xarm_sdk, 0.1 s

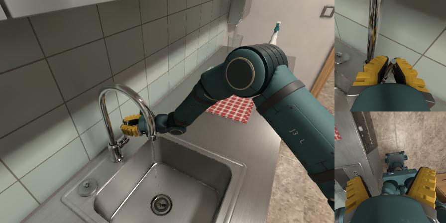R 460 58 1370, 0 0 -100, 0 -100 0, 87. L 184 848 1043, -37 91 -18, 91 40 14, 8. Camera -178 431 1509, 67 43 -61, 52 -85 -2
right.set_servo_cartesian([460.4, 58.4, 1370.3, 180.0, 0.0, 0.0])
right.set_gripper_position(848)
left.set_servo_cartesian([183.6, 848.5, 1042.9, 142.7, -77.1, 150.3])
left.set_gripper_position(81)

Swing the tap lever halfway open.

right.set_servo_cartesian([460.9, 57.9, 1370.1, 180.0, 0.0, 0.0])
left.set_servo_cartesian([186.8, 840.0, 1038.9, 126.4, -78.0, 166.1])
left.set_gripper_position(22)
